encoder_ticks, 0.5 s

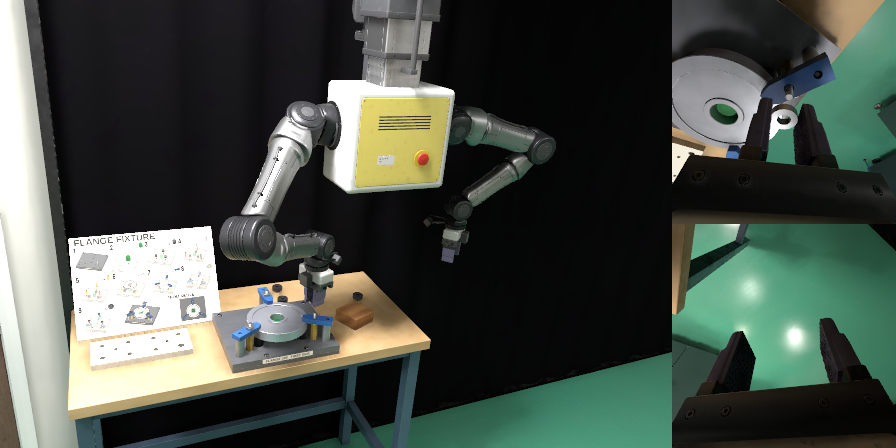R joints 14 82 -94 136 12 -55 43, 93 -354 177, 0 0 -100, 64 -76 0, 66. L joints -54 37 -38 135 -13 -74 -17, -20 196 151, 0 0 -100, -94 -34 0, 25. Torso joints 620. Base. Camera -1324 753 945, 84 -39 -37, -40 -92 7
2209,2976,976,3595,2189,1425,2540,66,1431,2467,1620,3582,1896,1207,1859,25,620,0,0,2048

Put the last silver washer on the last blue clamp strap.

2209,2976,976,3594,2189,1426,2540,66,1444,2459,1609,3554,1894,1222,1864,0,620,0,0,2048
